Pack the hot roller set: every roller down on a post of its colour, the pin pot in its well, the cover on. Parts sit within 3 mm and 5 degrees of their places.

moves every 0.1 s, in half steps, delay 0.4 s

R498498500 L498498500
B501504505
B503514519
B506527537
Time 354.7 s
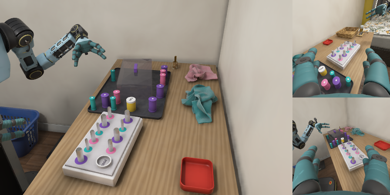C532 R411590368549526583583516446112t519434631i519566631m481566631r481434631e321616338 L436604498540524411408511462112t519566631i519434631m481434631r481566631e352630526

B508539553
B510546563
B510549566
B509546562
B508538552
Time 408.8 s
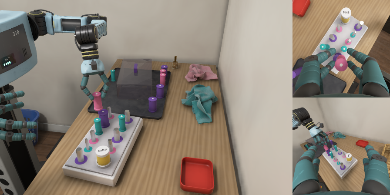C532 R424590370577526558556517419112t519434631i519566631m481566631r481434631e327622367 L454615431513593466407500464025t519521631i519479631m481478631r481522631e441576522

L499546492m500508498r500492498
L500532500
L498518502
L498510502
Lr500492497
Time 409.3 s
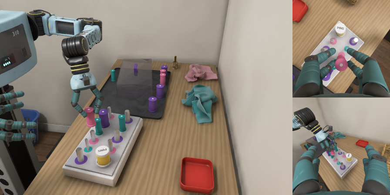C532 R424590370577526558556517419112t519434631i519566631m481566631r481434631e327622367 L452622415516593467410500457025t519521631i519479631m481478631r481522632e439579510

Lm500509498r500491497
hold
hold
hold
hold
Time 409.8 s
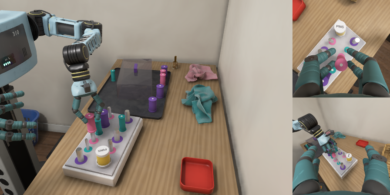C532 R424590370577526558556517419112t519434631i519566631m481566631r481434631e327622367 L452626415516593466410500457025t519521631i519479631m481478631r481522631e439580510

L499498504m500510498
hold
Lr500491497
Lm500510497
hold
Lm500511497
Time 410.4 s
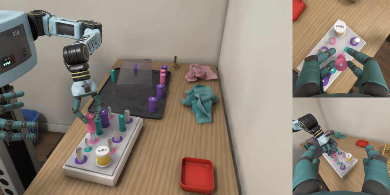C532 R424590370577526558556517419112t519434631i519566631m481566631r481434631e327622367 L452626415516593466410500457025t519521631i519479631m481478632r481521631e439580510

hold
Lr500490498
L499502504m500511496r500490497
L499506504
L499510504r500489497
L498512502
L498512502
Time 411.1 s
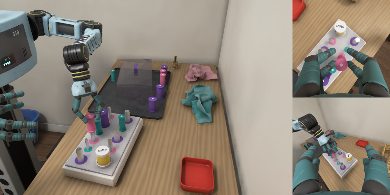C532 R424590370577526558556517419112t519434631i519566631m481566631r481434631e327622367 L452626415516593466410500457025t519521631i519479631m481479632r481522631e439580510

L498510502
Lr500488497
hold
hold
L498518502
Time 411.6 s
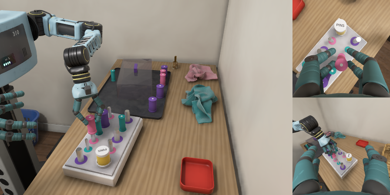C532 R424590370577526558556517419112t519434631i519566631m481566631r481434631e327622367 L452628415517593466410500457025t519521631i519479631m481479631r481522631e439581511

L498536502r500488496
L498550502r500487496
L500550502
L499540504
L499526504t500506500i500494500m500505497r500493497
L499512504t500509500i500491500m500501498r500498498
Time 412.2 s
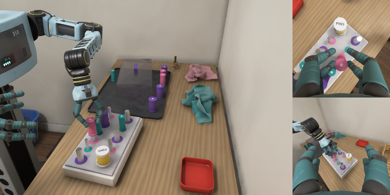C532 R424590370577526558556517419112t519434631i519566631m481566631r481434631e327622367 L452632415516593466410500457025t519521631i519479631m481479631r481522631e439583511

Lm500500498r500499498
Lm500499499r500500499
Lm500498499r500501499
Lm500497500r500502500
Lm500495501r500503500
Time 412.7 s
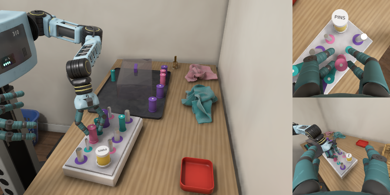C532 R424590370577526558556517419112t519434631i519566631m481566631r481434631e327622367 L452639416516593466410500457034t519526631i519475631m481478630r481522631e438586511

Lm500495502r500504501
Lr500505501
hold
Lm500499500
hold
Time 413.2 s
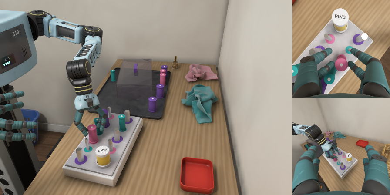C532 R424590370577526558556517419112t519434631i519566631m481566631r481434631e327622367 L452639416516593466410500457043t519530631i519471631m481474630r481525630e438586511

hold
L498476502
L501454504
L512442517500498500500
L527448535500494500500t500504500i500496500m500496500r500504500
L551464566498484500500
L574480591498476500500r500504500
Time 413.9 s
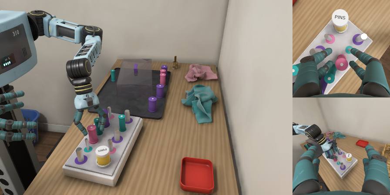C532 R424590370577526558556517419112t519434631i519566631m481566631r481434631e327622367 L452636416516593466410500457043t519530631i519470631m481471631r481529631e439585511

L593494613498468498500
L601506624498460498500
L603514630498454498500
L605518630498452498500
L605520632500450498500
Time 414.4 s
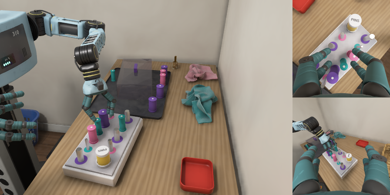C532 R424590370577526558556517419112t519434631i519566631m481566631r481434631e327622367 L464629429521592467416500446050t519533631i519467631m481467631r481533631e441582523

L605522632500450498500
L604522632499452496500
L601524630499454496500
L596524623499460496500
L589528612500466498500
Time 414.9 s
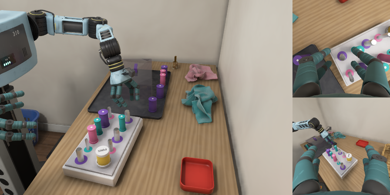C532 R424590370577526558556517419112t519434631i519566631m481566631r481434631e327622367 L485633454531592474436499423050t519534631i519467631m481467631r481533631e440582538

L570530588500476498500
L551532564500486498500
L527528537
L510522519
L501516506502498498500
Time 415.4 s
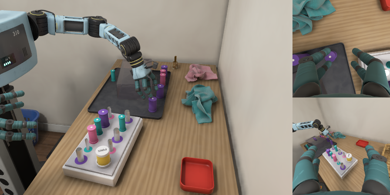C532 R424590371577526558556517419112t519434631i519566631m481566631r481434631e327622367 L507639482538591484464499407050t519534631i519467631m481467631r481533631e437584549

hold
L498504500
L498502500500500500500
hold
hold
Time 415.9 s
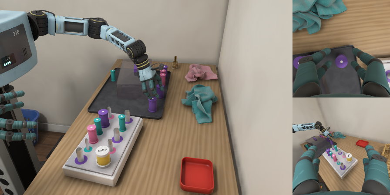C532 R424590371577526558556517419112t519434631i519566631m481566631r481434631e327622367 L511644487540591486467500406050t519534631i519467631m481467631r481533631e437586550

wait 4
L498498500
hold
hold
L498510502
L498522502
L498534502
L498534500i500501500m500501500
L498528500t500494499i500509499m500509499r500491499
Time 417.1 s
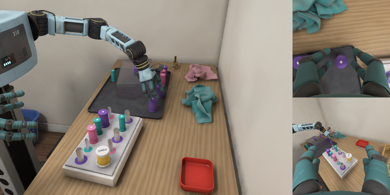C532 R424590371577526558556517419112t519434631i519566631m481566631r481434631e327622367 L511644486540591486467500406050t519534631i519467631m481467631r481533631e437586549

L498516500t500497500i500503500m500502500r500497500
L498508500t500492499i500512498m500512498r500488498
Lt500501500i500498500m500498500r500501500
hold
Lt500497501i500501501m500498501r500502501
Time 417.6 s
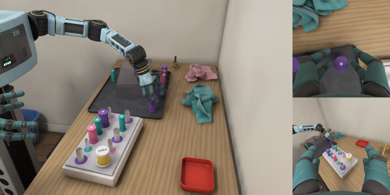C532 R424590371577526558556517419112t519434631i519566631m481566631r481434631e327622367 L511650486540591486467500406044t519531631i519471631m481471631r481530631e437589548

Lt500492499i500512498m500511498r500489498
Lt500481495i500528491m500528492r500473492
Lt500498500i500503500m500503500r500498500
Li500493502r500499501
hold
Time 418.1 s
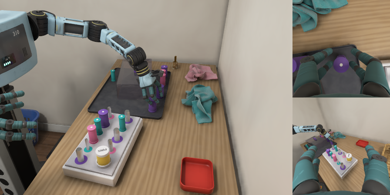C532 R424590371577526558556517419112t519434631i519566631m481566631r481434631e327622367 L511651486540591486467500406038t519528631i519473631m481471631r481529631e437589548

L498500502m500502500r500497500
Lm500503500r500496500
Lm500504500r500496500
Lr500495500
Lm500505500
